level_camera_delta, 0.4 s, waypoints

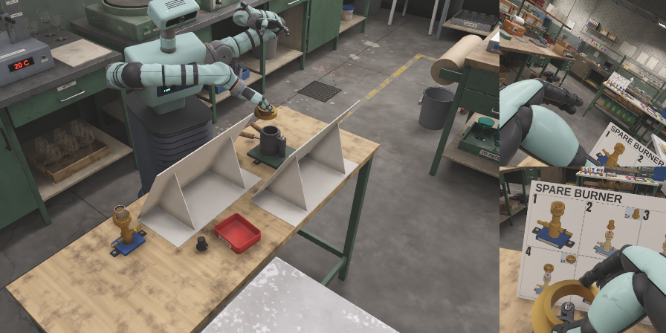R 53 785 1348, 48 78 40, 64 -1 -77, 34, tips 13 8 105, 13 72 108, 5 38 53. L 91 610 1600, 14 20 -97, -99 6 -13, 81, tips 13 10 103, 18 -89 104, 3 -89 105. Base. Camera 1000, 0 62 79, 100 0 0

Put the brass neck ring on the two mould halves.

R519547510500500500485t503524496i501483499m500500500 L499500500500500500500 B500500500
